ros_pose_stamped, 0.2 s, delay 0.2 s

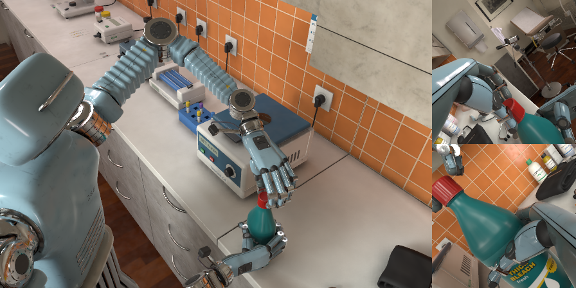R 503 145 129, -17 98 -11, 98 17 1, 71, tips 16 46 128, 25 133 128, 6 134 127, -11 136 122, -28 153 105. L 515 140 266, 10 -18 -98, -49 85 -21, 42, tips 16 -60 128, 25 -118 127, 6 -119 127, -11 -121 122, -27 -124 106. Camera 470 -483 972, -10 75 -66, 99 14 0
right_pose: {position: {x: 0.5028, y: 0.1452, z: 0.1288}, orientation: {x: -0.476, y: -0.571, z: -0.431, w: 0.511}}
right_gripper: {position: 0.0709}
right_thumb: {thumb_x: 0.0161, thumb_y: 0.0460, thumb_z: 0.1282}
right_index: {index_x: 0.0248, index_y: 0.1327, index_z: 0.1275}
right_middle: {middle_x: 0.0063, middle_y: 0.1341, middle_z: 0.1270}
right_ring: {ring_x: -0.0113, ring_y: 0.1361, ring_z: 0.1221}
right_little: {little_x: -0.0281, little_y: 0.1532, little_z: 0.1053}
left_pose: {position: {x: 0.5145, y: 0.1402, z: 0.2656}, orientation: {x: -0.259, y: 0.960, z: -0.102, w: 0.027}}
left_gripper: {position: 0.0420}
left_thumb: {thumb_x: 0.0163, thumb_y: -0.0602, thumb_z: 0.1276}
left_index: {index_x: 0.0247, index_y: -0.1181, index_z: 0.1274}
left_middle: {middle_x: 0.0063, middle_y: -0.1193, middle_z: 0.1273}
left_ring: {ring_x: -0.0111, ring_y: -0.1208, ring_z: 0.1224}
left_little: {little_x: -0.0273, little_y: -0.1237, little_z: 0.1059}

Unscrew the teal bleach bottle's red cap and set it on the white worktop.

right_pose: {position: {x: 0.5029, y: 0.1453, z: 0.1286}, orientation: {x: -0.476, y: -0.570, z: -0.430, w: 0.512}}
right_gripper: {position: 0.0559}
right_thumb: {thumb_x: 0.0161, thumb_y: 0.0571, thumb_z: 0.1282}
right_index: {index_x: 0.0237, index_y: 0.1248, index_z: 0.1275}
right_middle: {middle_x: 0.0063, middle_y: 0.1291, middle_z: 0.1270}
right_ring: {ring_x: -0.0113, ring_y: 0.1335, ring_z: 0.1223}
right_little: {little_x: -0.0272, little_y: 0.1512, little_z: 0.1064}
left_pose: {position: {x: 0.5146, y: 0.1398, z: 0.2606}, orientation: {x: -0.259, y: 0.960, z: -0.102, w: 0.027}}
left_gripper: {position: 0.0448}
left_thumb: {thumb_x: 0.0162, thumb_y: -0.0588, thumb_z: 0.1277}
left_index: {index_x: 0.0247, index_y: -0.1193, index_z: 0.1274}
left_middle: {middle_x: 0.0063, middle_y: -0.1186, middle_z: 0.1272}
left_ring: {ring_x: -0.0112, ring_y: -0.1212, ring_z: 0.1224}
left_little: {little_x: -0.0273, little_y: -0.1240, little_z: 0.1060}
